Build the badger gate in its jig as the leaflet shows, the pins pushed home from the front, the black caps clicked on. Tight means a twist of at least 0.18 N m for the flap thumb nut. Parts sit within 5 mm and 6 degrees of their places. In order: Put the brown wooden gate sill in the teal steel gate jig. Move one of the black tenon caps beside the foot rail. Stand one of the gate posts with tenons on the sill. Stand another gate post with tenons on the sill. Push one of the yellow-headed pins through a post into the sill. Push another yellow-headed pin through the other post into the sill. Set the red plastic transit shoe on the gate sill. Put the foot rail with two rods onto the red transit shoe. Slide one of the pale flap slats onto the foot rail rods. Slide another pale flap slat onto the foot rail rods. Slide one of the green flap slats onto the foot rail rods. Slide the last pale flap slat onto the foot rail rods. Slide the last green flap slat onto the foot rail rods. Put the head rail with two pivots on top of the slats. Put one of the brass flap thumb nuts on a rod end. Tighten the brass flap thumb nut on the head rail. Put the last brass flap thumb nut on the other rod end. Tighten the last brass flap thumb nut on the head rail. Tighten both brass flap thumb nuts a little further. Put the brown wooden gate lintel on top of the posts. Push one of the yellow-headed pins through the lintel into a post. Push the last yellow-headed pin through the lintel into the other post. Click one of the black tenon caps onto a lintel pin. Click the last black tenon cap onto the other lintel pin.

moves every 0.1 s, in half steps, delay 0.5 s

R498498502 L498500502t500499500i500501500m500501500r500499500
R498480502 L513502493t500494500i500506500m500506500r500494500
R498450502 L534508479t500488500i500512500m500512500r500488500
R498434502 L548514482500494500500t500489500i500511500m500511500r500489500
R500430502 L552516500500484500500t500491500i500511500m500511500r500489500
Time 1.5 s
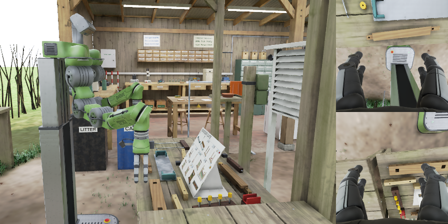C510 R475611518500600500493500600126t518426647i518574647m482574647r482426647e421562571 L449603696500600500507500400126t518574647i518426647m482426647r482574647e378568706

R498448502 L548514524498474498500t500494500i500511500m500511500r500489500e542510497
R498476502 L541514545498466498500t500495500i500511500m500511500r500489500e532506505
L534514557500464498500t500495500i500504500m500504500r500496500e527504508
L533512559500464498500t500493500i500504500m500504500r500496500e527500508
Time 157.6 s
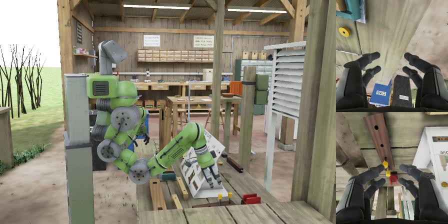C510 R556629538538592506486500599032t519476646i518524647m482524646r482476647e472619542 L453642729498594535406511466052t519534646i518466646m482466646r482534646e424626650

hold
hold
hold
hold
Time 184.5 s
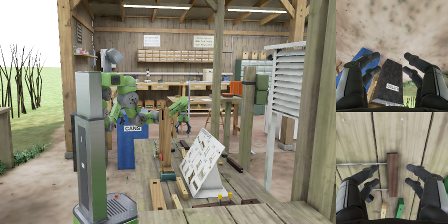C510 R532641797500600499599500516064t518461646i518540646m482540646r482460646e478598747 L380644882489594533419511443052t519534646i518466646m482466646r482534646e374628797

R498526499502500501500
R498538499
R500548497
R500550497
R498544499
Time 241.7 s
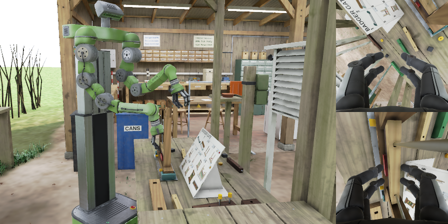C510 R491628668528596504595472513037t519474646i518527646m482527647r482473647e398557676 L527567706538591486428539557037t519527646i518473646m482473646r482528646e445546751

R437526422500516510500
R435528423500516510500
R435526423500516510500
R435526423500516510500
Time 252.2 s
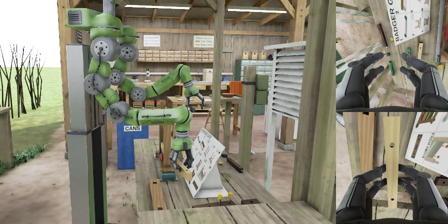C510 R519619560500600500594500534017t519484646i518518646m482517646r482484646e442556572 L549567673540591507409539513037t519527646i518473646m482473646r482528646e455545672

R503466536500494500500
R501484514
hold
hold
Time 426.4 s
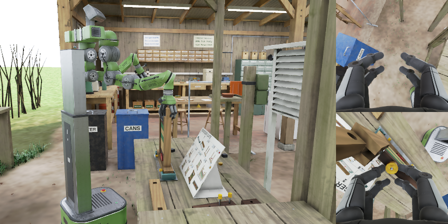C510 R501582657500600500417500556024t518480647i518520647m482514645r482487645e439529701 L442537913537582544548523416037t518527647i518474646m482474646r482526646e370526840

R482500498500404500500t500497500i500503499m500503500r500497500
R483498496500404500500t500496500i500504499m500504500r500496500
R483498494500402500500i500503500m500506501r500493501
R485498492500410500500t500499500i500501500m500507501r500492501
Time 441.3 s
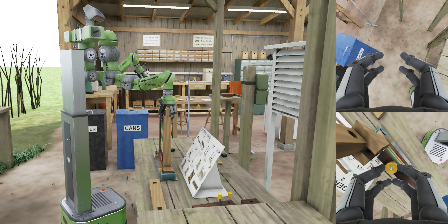C510 R501583657500600500416500555022t518480647i518518646m482509644r482491643e439530701 L441537913537582544548523416037t518527647i518474646m482474646r482526646e370526840

R484500504500408500500i500501500m500499499r500501499
R482498502500404500500t500498500i500502500m500501500r500499500
R482498500500402500500t500498500i500502500m500503500r500497500
R483498496500402500500t500496500i500504500m500504500r500496500
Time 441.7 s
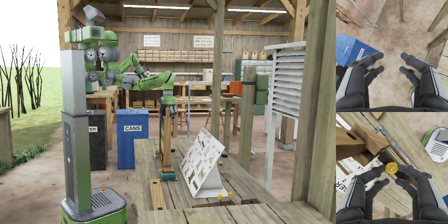C510 R501583657500600500416500554023t518480647i518519647m482515645r482486645e438530701 L441537913537582544548523416037t518527647i518474646m482474646r482526646e370526840

R485496492500402500500t500498500i500503500m500507501r500492501
R485498492500410500500m500507502r500492502
R489498495500444500500m500506502
R494498499500480500500m500504501r500496501
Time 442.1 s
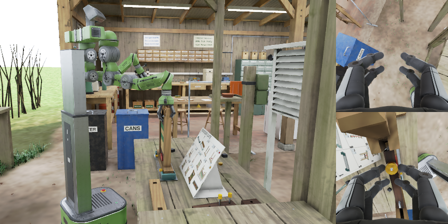C510 R498583657500600500400500493027t518478647i518521647m482513645r482487645e436528702 L442537913537582544548523416037t518527647i518474646m482474646r482526646e370526840

hold
R498498500
Rt500504500i500497500m500497500r500503500
R498498500500502500500t500504499i500495499m500496499r500504499
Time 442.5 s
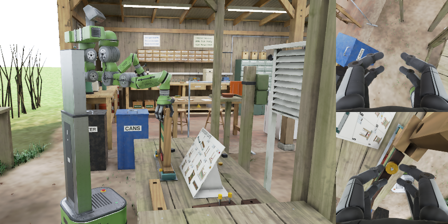C510 R495583656500600500429500429033t518475647i518524647m482520646r482480646e434525703 L441537913537582544548523416037t518527647i518474646m482474646r482526646e370526840

R498498502500504500500t500513495i500482494m500483494r500517494
Rt500503500i500497500m500497500r500503500
R498498502500508500500t500510497i500487496m500489497r500511497
R502496504500540500500t500519492i500473488m500480491r500520491e502494502 Le502502500
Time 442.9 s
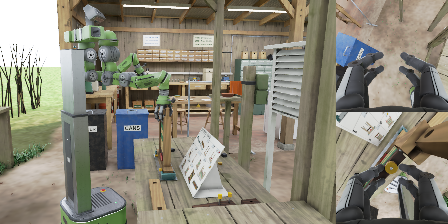C510 R495583656500600500436500423033t518476647i518524647m482524647r482476647e434525702 L442537913537582544548523416037t518527647i518474646m482474646r482526646e370526840

R507498507500574498500t500524488i500466482m500473485r500527485
R509498507500590498500t500517492i500475488m500488494r500512494
R511496505500596500500t500511496i500482493m500497499r500503499
R512496503500598500500t500508497i500488495m500502501r500498501
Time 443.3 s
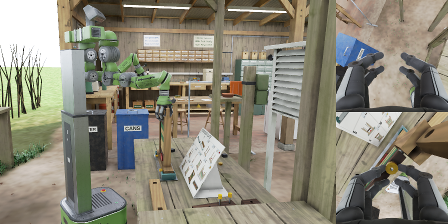C510 R495583656500600500434500425024t518480646i518520646m482514644r482486644e434525702 L442537913537582544548523416037t518527647i518474646m482474646r482526646e370526840

R512496501500598500500t500505498i500491497m500505502r500495502
R512496499500596500500t500504499i500494498m500507503r500493503
R510496497500590498500t500503499i500495498m500507502r500493502
R504496498500556498500t500506498i500491497m500501500r500499500
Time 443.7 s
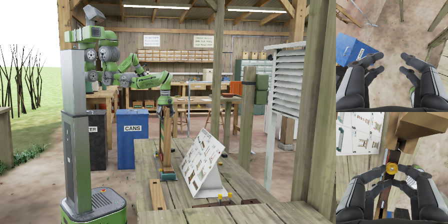C510 R497583657500600500405500470021t518482646i518518646m482505641r482494641e435526703 L442537913537582544548523416037t518527647i518474646m482474646r482526646e370526840

R498498498500520500500t500509497i500488496m500496498r500504498
Rt500513495i500482493m500489495r500511495
Rt500514494i500480492m500489495r500511495
R496496502500492500500t500510497i500485495m500495498r500505498
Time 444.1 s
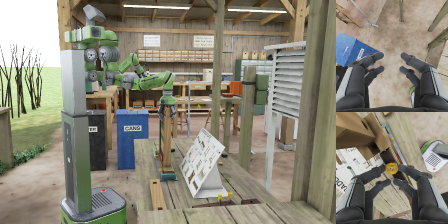C510 R501583657500600500409500542023t518480646i518519646m482511644r482489644e438528701 L442537913537582544548523416037t518527647i518474646m482474646r482526646e370526840

R492496503500460500500t500503499i500495499m500501501r500499501
R486498505500424500500t500499500i500501500m500504502r500496502
R482498504500408500500t500498500i500502500m500505501r500495501
R480498502500404500500t500498500i500502500m500505501r500495501
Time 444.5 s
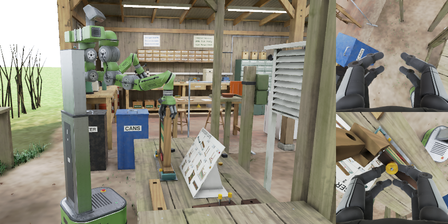C510 R501583657500600500417500556021t518481646i518519646m482507641r482493641e439529701 L441537913537582544548523416037t518527647i518474646m482474646r482526646e370526840

R482498498500402498500t500497500i500502500m500504501r500496501
R483498496500402498500t500497500i500503500m500504501r500496501
R485498494500402500500t500498500i500502500m500504501r500496501
R487498491500410500500m500508502r500493502
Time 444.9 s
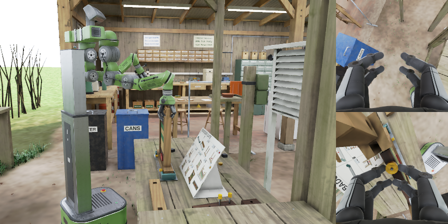C510 R500583657500600500402500521024t518480646i518520646m482508642r482491642e437529702 L442537913537582544548523416037t518527647i518474646m482474646r482526646e370526840

R489498493500444500500m500508502r500492502
R494498499i500501500m500507502r500493502
Rm500505501
Rm500503501r500497501
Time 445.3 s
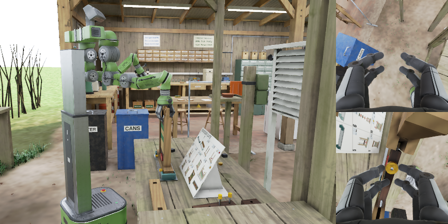C510 R496583657500600500414500449031t518477646i518523646m482513643r482486643e434526703 L441537913537582544548523416037t518527647i518474646m482474646r482526646e370526840

Rt500502500i500498500m500499501r500501501
Rt500504501i500496501m500496501r500504501
R498498500498500500500i500496500
R498498500498502500500t500502500i500496499m500495499r500504499
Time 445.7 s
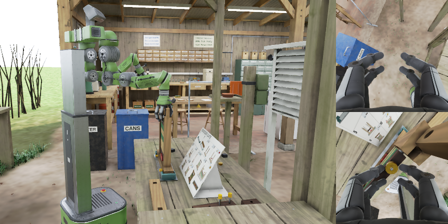C510 R495583656500600500436500424032t518476646i518524646m482522646r482478646e434524702 L442537913537582544548523416037t518527647i518474646m482474646r482526646e370526840

R498498502500508500500t500511496i500483494m500484494r500516494
R500498504500540500500t500518492i500474489m500475489r500525489
R505498508500574500500t500516493i500477490m500481491r500520491
R509496507500590500500t501513496i500482494m500493498r500507498e510502501 Le502502500
R511496505500594500500t501510497i500487496m500499500r500501500
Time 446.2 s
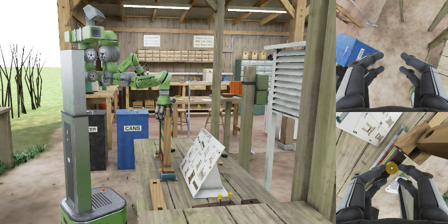C510 R495583656500600500435500424026t518479647i518522647m482520647r482480647e434525703 L442537913537582544548523416037t518527647i518474646m482474646r482526646e370526840

R512496503500598498500t501507498i500490497m500502501r500498501
R512498501500598498500t500505499i500492498m500504502r500496502
R512498499500596500500t500504499i500494498m500505502r500495502
R510498497500590500500t500503499i500495499m500505502r500495502
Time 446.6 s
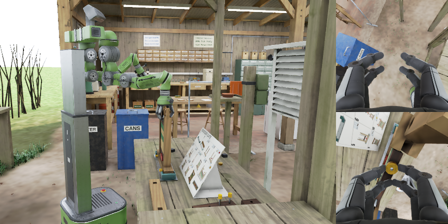C510 R497583657499600500412499453021t518481646i518519646m482506641r482494641e434526703 L442537913537582544548523416037t518527647i518474646m482474646r482526646e370526840

R506498497500556500500i500496499m500504502r500495502
R500498500500520500500t500502499i500497499m500504501
R496498500m500503501r500497501
Ri500497499
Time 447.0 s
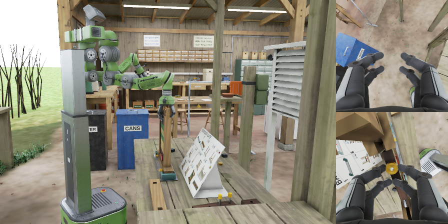C510 R500583657500600500403500524022t518481647i518519646m482509643r482491643e437528702 L442537913537582544548523416037t518527647i518474646m482474646r482526646e370526840

Ri500498500
Rt500502500
R494498503500478500500t500501500i500499500
R488498503500440500500t500500499i500499500
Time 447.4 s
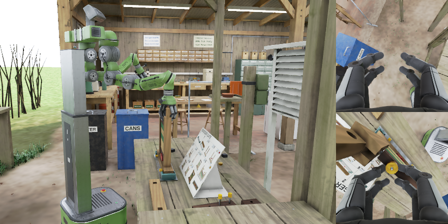C510 R501583657499600500417499556023t518481647i518520647m482514645r482486645e439529701 L442537913537582544548523416037t518527647i518474646m482474646r482526646e370526840

R484498504500412500500t500499500i500501500m500501500r500499500
R482498502500404500500t500498500i500501499m500502500r500498500
R482498502500404500500t500498500i500502499m500503500r500497500
R482498498500404500500t500497500i500503500m500504500r500497500
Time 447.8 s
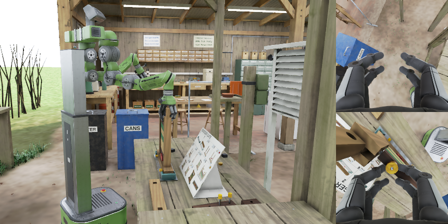C510 R501583657499600500416499554023t518481647i518520647m482515646r482485646e439529701 L441537913537582544548523416037t518527647i518474646m482474646r482526646e370526840

R483498494500404500500i500503500m500507500r500493500
R485498492500402500500m500506501r500494501
R489498493500424500500t500499500r500495501
R494498497500464500500
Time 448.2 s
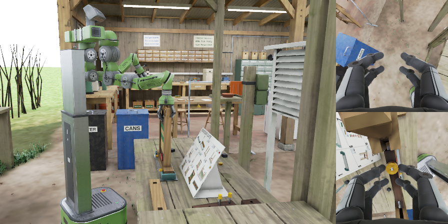C510 R498583657499600500400499492027t518479647i518521647m482516646r482484646e436527702 L442537913537582544548523416037t518527647i518474646m482474646r482526646e370526840

Rm500501500
R496498500m500501500
hold
Rt500505500i500495500m500495500r500505500
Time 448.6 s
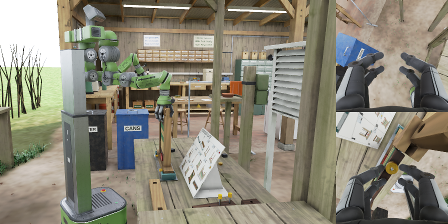C510 R495583656500600499430499429032t518476647i518524646m482523646r482477646e434525703 L441537913537582544548523416037t518527647i518474646m482474646r482526646e370526840

R498498500502504498500
hold
R496498500500504500500t500507498i500490497m500490497r500511497
R498498504500524500500t500515495i500479492m500480492r500521492
R505498508500558500500t500518492i500475489m500477489r500523489
